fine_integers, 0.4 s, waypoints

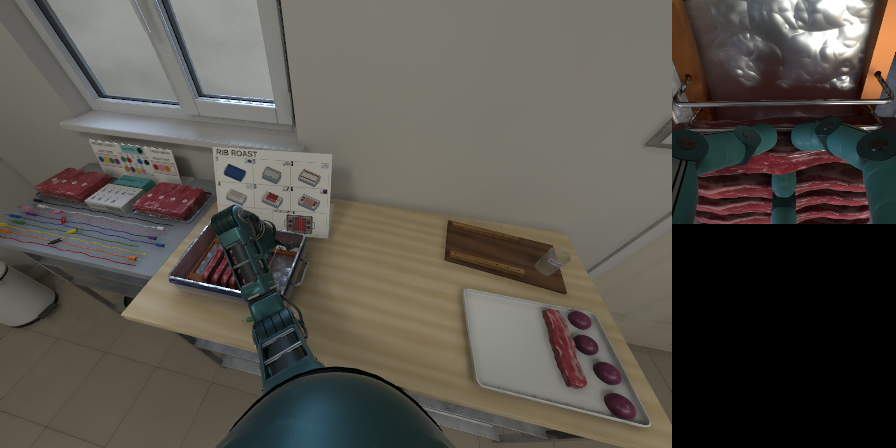R 545 235 68, 4 20 -98, -74 67 11, 20, tips 0 -15 149, 13 8 149, -21 12 152. Base. Head 0 47. Camera 109 0 699, 68 0 -73, 0 -100 0
54485,23519,6834,-12039,27585,2601,1998,0,-1489,14920,1332,769,14885,-2130,1230,15201,0,0,0,-6,8213

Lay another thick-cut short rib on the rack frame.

54461,23551,6754,-12043,27589,2642,2243,0,-2340,15156,1931,1118,15084,-1936,1133,15103,21,0,-6,-9,8218
